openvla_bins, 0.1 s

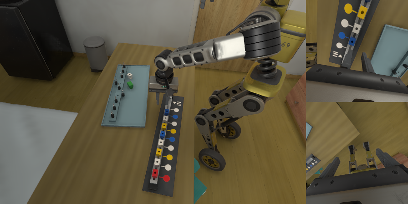R 284 -517 952, -1 68 73, 59 -59 56, 110. L 41 -3 791, -1 68 73, -100 -5 3, 28. Base. Camera 641, 1 -68 -73

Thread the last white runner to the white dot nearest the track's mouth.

128 128 128 128 128 128 255 117 117 138 128 121 120 65 128 128 128
